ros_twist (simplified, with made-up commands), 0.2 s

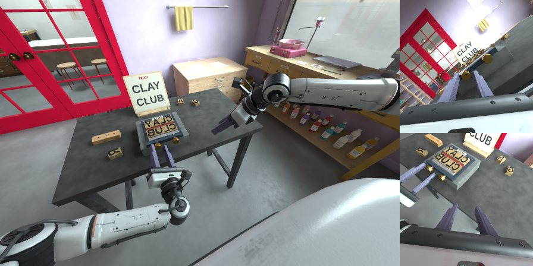R 490 -283 122, 50 29 -82, 50 -87 0, 54. L 540 -28 57, 100 1 1, 1 -85 -53, 44. Base. Camera 144 -35 495, 65 -30 -70, -42 -91 0

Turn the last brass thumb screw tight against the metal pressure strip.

right_twist: {linear: {x: 0.000, y: 0.000, z: 0.000}, angular: {x: 0.00, y: 0.00, z: 0.00}}
right_gripper: {position: 0.054}
left_twist: {linear: {x: -0.062, y: -0.001, z: 0.006}, angular: {x: 0.00, y: 0.00, z: 0.00}}
left_gripper: {position: 0.079}
cmd_vel: {linear: {x: 0.000, y: 0.000}, angular: {z: 0.00}}
